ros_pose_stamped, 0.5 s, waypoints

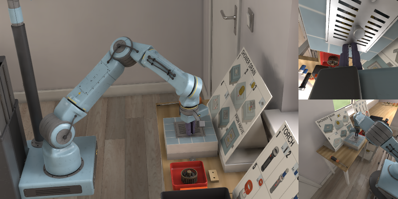R 572 -93 89, 1 0 -100, 85 53 0, 8. Base. Camera 404 -1583 1078, 1 87 -49, 100 -5 -5
pose: {position: {x: 0.5720, y: -0.0929, z: 0.0890}, orientation: {x: 0.486, y: 0.874, z: 0.002, w: 0.002}}
gripper: {position: 0.0078}
base: {forward: 0.0000, left: 0.0000, turn_left: 0.000}

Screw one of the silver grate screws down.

pose: {position: {x: 0.5732, y: -0.0975, z: 0.0880}, orientation: {x: 0.148, y: 0.989, z: 0.000, w: 0.000}}
gripper: {position: 0.0184}
base: {forward: 0.0000, left: -0.0007, turn_left: 0.000}
